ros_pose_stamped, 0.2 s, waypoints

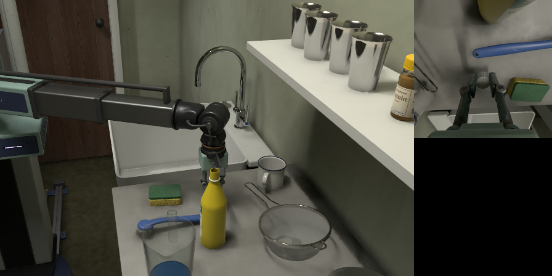R 516 701 66, 0 1 -100, -5 -100 -1, 26. Base. Camera 1453 413 770, -84 24 -48, 27 96 2
pose: {position: {x: 0.5164, y: 0.7010, z: 0.0661}, orientation: {x: -1.000, y: 0.025, z: 0.000, w: 0.003}}
gripper: {position: 0.0260}
base: {forward: 0.0000, left: 0.0000, turn_left: 0.000}

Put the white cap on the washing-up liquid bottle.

pose: {position: {x: 0.5195, y: 0.7002, z: 0.1321}, orientation: {x: -0.993, y: -0.114, z: 0.001, w: 0.002}}
gripper: {position: 0.0107}
base: {forward: -0.0001, left: 0.0000, turn_left: 0.000}
